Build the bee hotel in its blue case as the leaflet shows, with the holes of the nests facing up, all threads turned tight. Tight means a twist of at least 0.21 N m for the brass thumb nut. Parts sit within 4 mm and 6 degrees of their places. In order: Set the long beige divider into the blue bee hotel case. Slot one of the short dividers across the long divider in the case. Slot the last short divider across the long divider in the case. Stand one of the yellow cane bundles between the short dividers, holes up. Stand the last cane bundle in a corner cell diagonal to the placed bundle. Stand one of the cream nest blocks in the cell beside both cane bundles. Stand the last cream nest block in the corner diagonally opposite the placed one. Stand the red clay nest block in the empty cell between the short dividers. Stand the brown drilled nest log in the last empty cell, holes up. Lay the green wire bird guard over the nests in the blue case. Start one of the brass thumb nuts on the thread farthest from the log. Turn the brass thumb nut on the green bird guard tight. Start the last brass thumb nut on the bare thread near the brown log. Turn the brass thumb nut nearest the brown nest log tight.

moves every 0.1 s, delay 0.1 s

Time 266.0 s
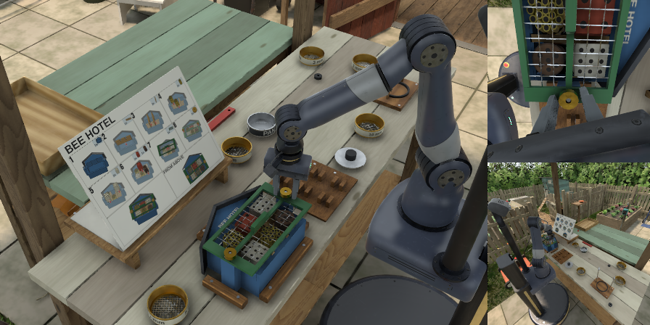C542 R525753498500600500402500521038e594644501

R500499500500446500500
R501500500500447501500
R501500501500447501500
R501499501500446500500
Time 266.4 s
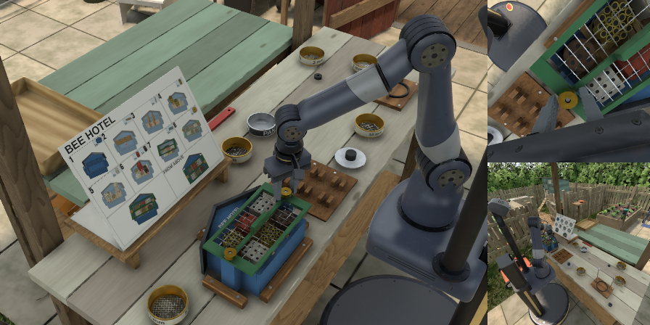C542 R525753498500600500417500444038e594644501

R501499501500454500483
R501500500500491500500
R501500500500530500500
R501500500500549500500
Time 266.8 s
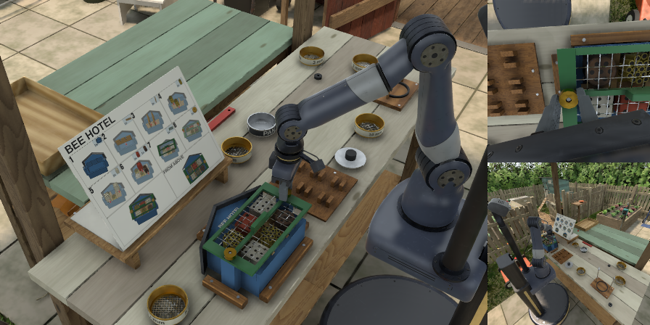C542 R525753498500600500458500409028e594644501

R501499500500552500500
R500499500499552500500
R500499500499552500500
R500499500499551500500
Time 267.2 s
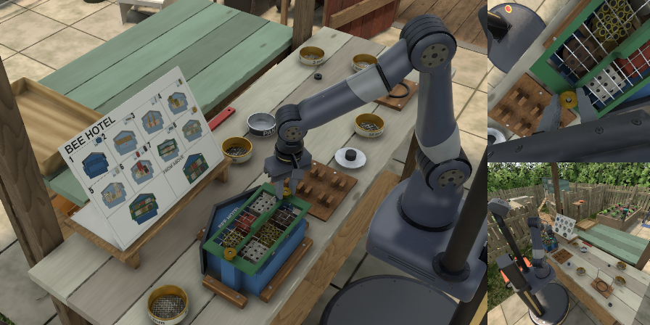C542 R525753498500600500407500464027e594644501

R500499500499552500500
R500499500499552500500
R500499500499552500500
R500499500499552500500
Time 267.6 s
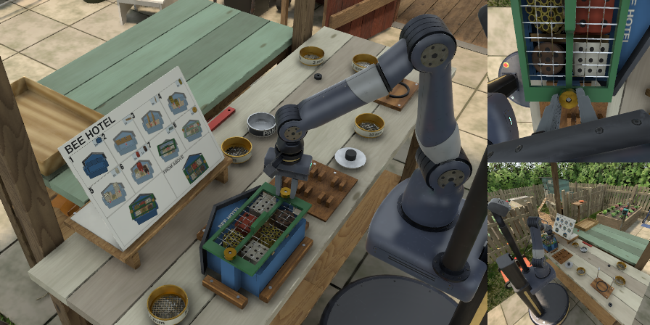C542 R525753498500600500409500541027e594644501

R500499500499552500500
R500499500499551500500
R500499500499552500500
R500499500499552500500
